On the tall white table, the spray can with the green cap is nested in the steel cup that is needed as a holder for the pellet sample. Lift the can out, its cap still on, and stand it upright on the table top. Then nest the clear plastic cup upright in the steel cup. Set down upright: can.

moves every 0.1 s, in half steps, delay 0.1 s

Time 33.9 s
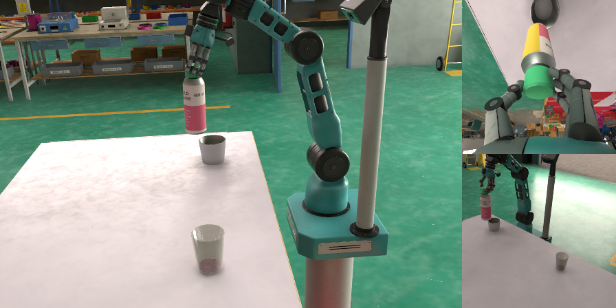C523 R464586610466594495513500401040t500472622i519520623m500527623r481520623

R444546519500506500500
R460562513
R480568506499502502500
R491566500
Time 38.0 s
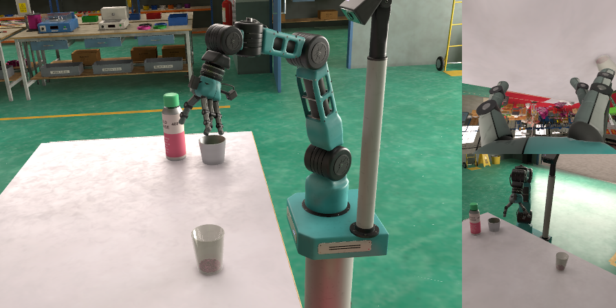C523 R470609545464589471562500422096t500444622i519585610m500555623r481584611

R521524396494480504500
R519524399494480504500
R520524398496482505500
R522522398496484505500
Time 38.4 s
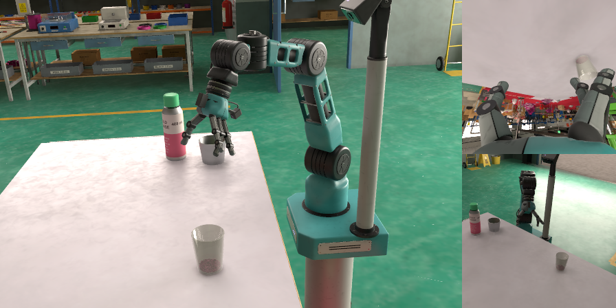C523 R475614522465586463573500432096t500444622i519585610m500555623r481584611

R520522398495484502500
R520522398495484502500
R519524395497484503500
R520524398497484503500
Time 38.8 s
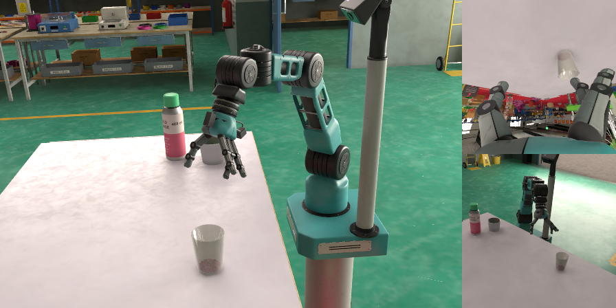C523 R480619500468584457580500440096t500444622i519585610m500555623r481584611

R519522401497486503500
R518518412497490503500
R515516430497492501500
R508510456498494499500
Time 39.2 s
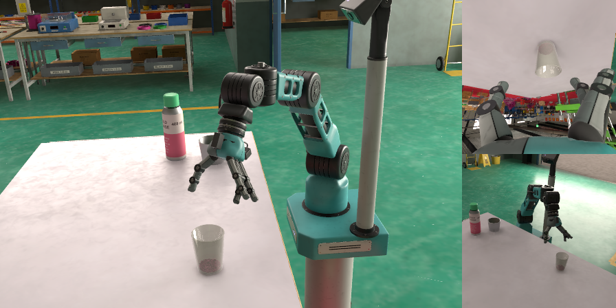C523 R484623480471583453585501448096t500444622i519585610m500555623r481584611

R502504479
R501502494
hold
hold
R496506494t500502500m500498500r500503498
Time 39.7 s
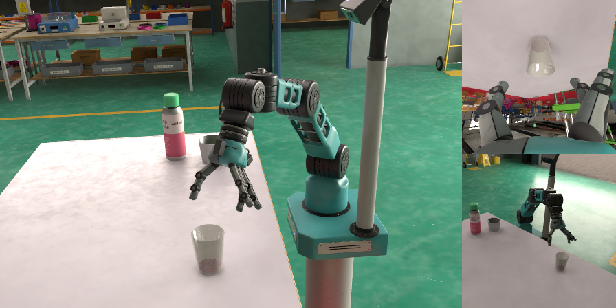C523 R485624476472583452586500450096t500444622i519585610m500555623r481584611

R494516484t500506500m500495500
R488530473499500502500t500505500m500495500
R484540467497498501500t500504500m500495500
R484546467497498501500m500495500
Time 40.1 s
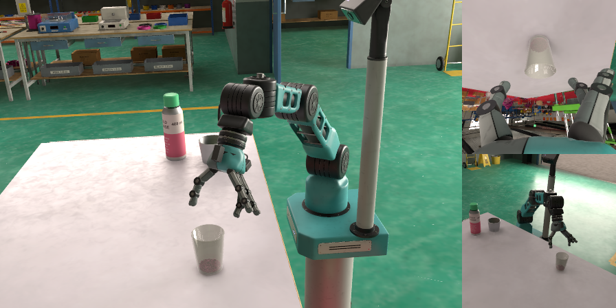C523 R483627473472583451586500450088t500448622i519585610m500551623r481585609

R484544471t500502500m500495500
R488536477t500502500m500495500
R491524485t500503500m500495500
R496510494t500504500m500495500
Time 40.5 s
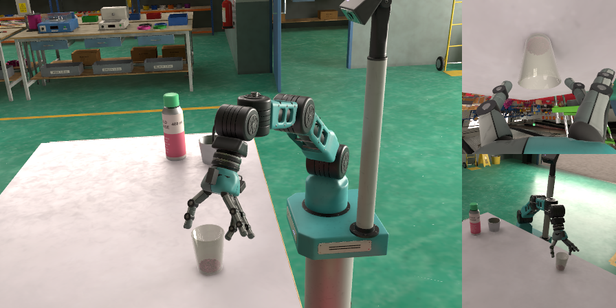C523 R480637467472582450587500450080t500450622i519585610m500545623r481586609

Rt500504500m500495500
Rt500504500m500495500
Rt500504500m500495500
Rt500504500m500495500
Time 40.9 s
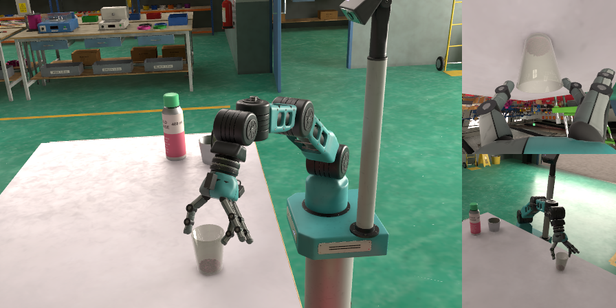C523 R480638466472582450587500450071t500454622i519585610m500540623r481586609

Rt500504500m500495500
Rt500504500m500495500
Rt500501500m500499500
Rt500503500i500501499m500495500r500499501
Rt500506500i500499501m500489499r500496504
Rt500510500i500495504m500485498r500495504
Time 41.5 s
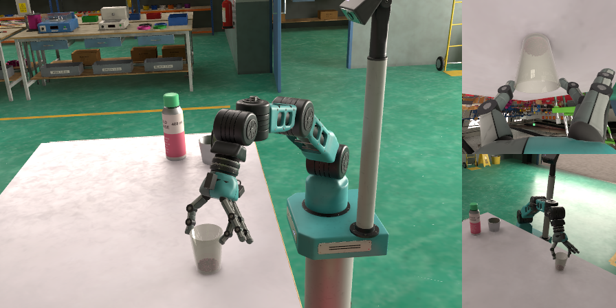C523 R480638466472582450587500450064t500457622i519585610m500536623r481586609

Ri500494505r500495504
Rt500512500i500494505m500485498r500495504
Ri500495504r500495504
Ri500496503r500494504
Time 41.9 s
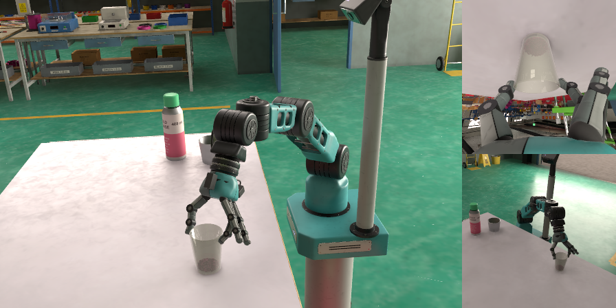C523 R480638466472582450587500450061t500458622i519580614m500534623r481581613

Ri500497502r500494504
R500498500
R500486504r500495503
R500470511500502500500i500498501
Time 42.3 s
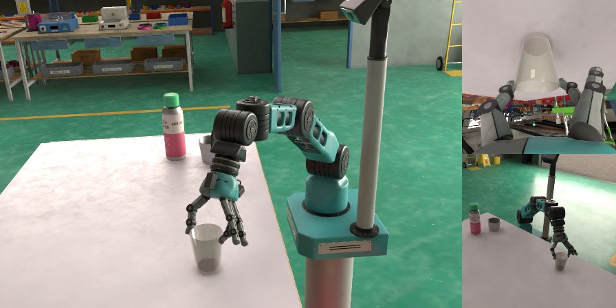C523 R480638466472582450587500450061t500458622i519575617m500534623r481574618

R500458535500504500500
R500456561500506500500i500497502r500497501
R501462588500508500500
R502476601500508500500i500497501r500497501
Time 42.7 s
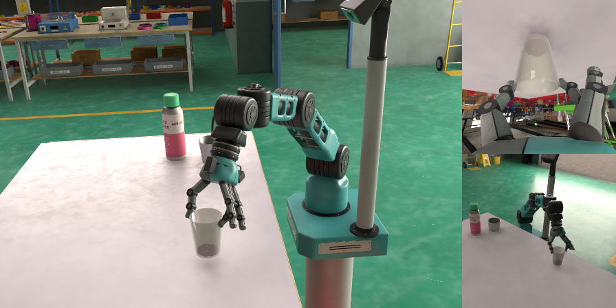C523 R480630473470582451586500448061t500458622i519573618m500534623r481570620

R503482610500510500500i500499500r500496502
R502486612500512500500
R503488610500512500500i500497501
R501488609501512498500
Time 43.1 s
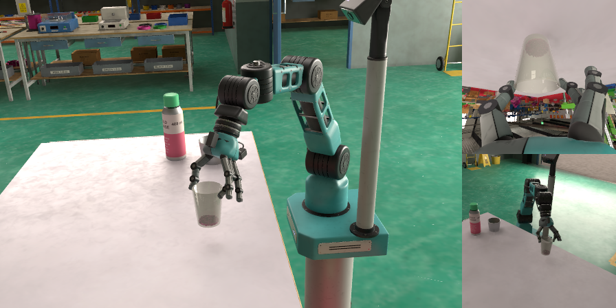C523 R480626496466582453582500442061t500458622i519571619m500534623r481566622

R501488609503514499500i500495502
R501488609502514501500
R503488610500514500500
R503486610501516498500
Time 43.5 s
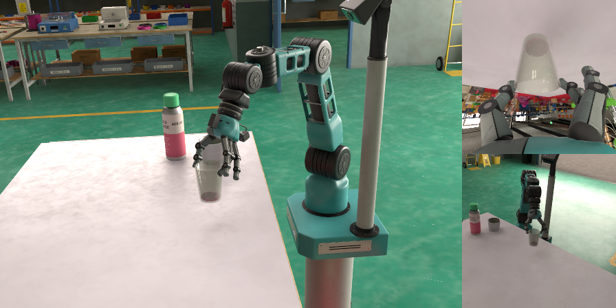C523 R480623522462582457575500434060t500459622i519566621m500534623r481565622

R501486607503518499500
R501488609502518501500
R501488607500520500500
R503488610500522500500
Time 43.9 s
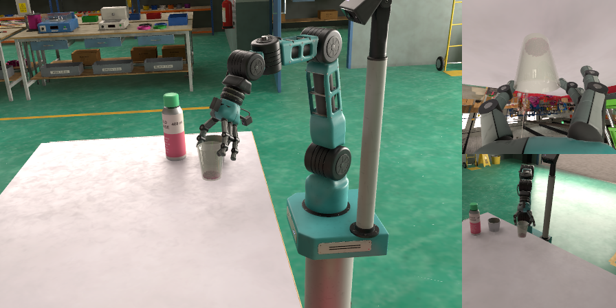C523 R480620543457582462567500426060t500459622i519566621m500534623r481565622

R501488607501522498500
R501490609501524498500
R501492609502526501500
R501492607502526501500
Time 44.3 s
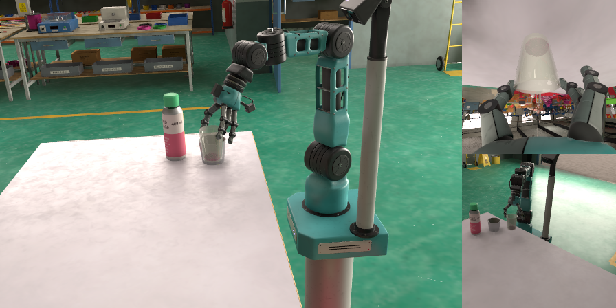C523 R480618569451582470552499414061t500459622i519566621m500534623r481565622

R501494607500528500500
R501496607500530500500
R501498598502528501500
R499500587503526499500
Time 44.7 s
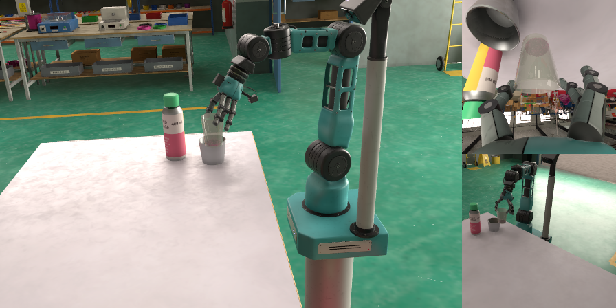C523 R480617590446582479536499407061t500459622i519566621m500534623r481565622

R500502565501520498500
R501500544500514500500
R499500522
R499500506
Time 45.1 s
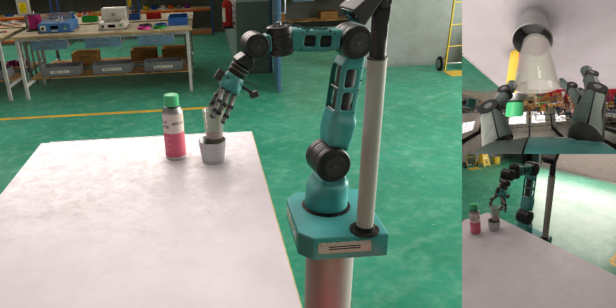C523 R480617605444582488521500402061t500459622i519566621m500534623r481565622

hold
hold
hold
R500500500
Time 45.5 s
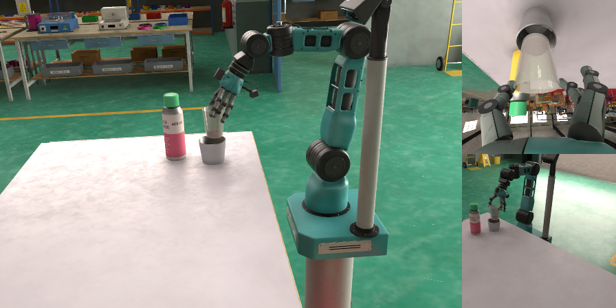C523 R480617605444582488521500402061t500459622i519566621m500534623r481565622

hold
hold
hold
hold
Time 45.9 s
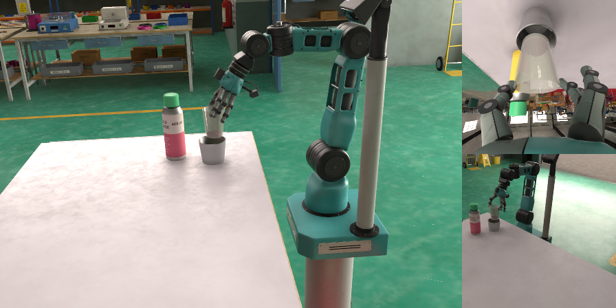C523 R480617605444582488521500402061t500459622i519566621m500534623r481565622

hold
hold
hold
hold
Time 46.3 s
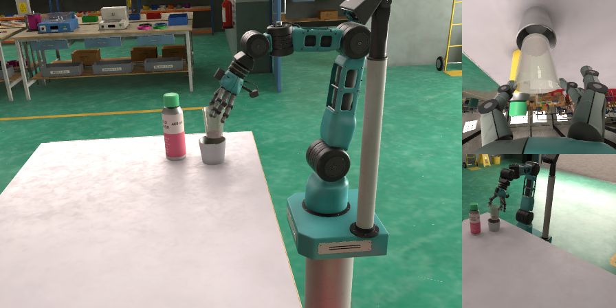C523 R480617605444582488521500402061t500459622i519566621m500534623r481565622

hold
R494516498
R488536497
R490558498
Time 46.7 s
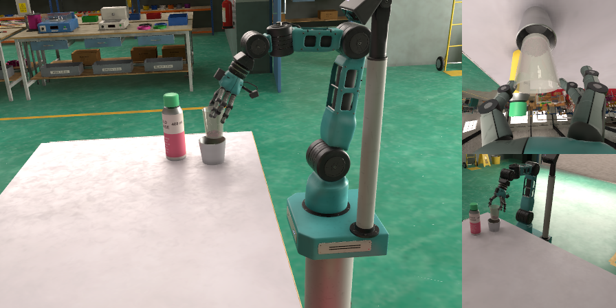C523 R480618605444582488521500402061t500459622i519566621m500534623r481565622

R496568498
R500564500
R500550500
R500536500
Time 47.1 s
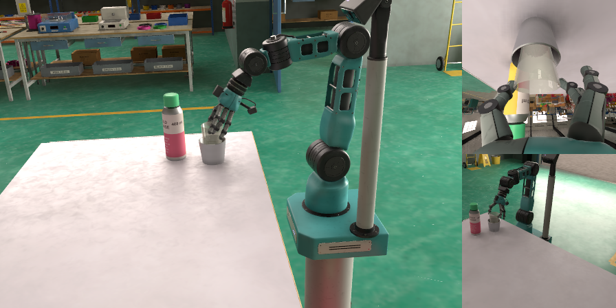C523 R478632605444582488521500402061t500459622i519566621m500534623r481565622

R500524500
R500512500
hold
hold
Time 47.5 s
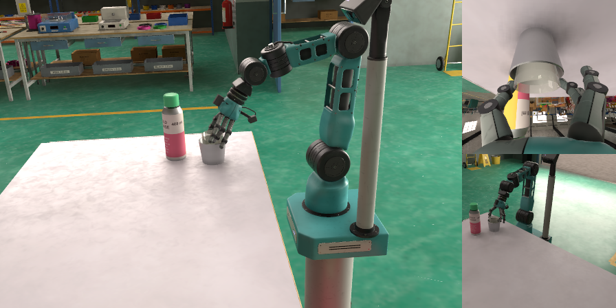C523 R478637605444582488521500402061t500459622i519566621m500534623r481565622

hold
hold
Rt500507500m500488499
R500498500t500503500m500496500
